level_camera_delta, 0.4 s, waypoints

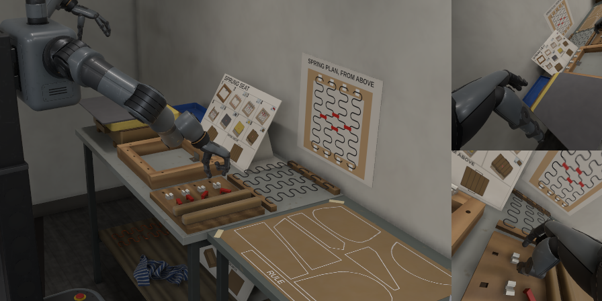R -20 905 2006, 0 100 0, 97 0 23, 21, tips 17 20 123, 26 72 125, 6 44 75, -13 40 66. L -539 567 2628, 17 98 3, -98 18 -7, 96, tips 17 13 122, 29 -106 123, 6 -107 125, -18 -107 121. Base. Camera 960, 0 38 93, 100 -1 0

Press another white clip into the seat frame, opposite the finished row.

R500501501499502499499t500500500i500500500m500500499r500500499 L501500500500499500500t500500500 B500500501
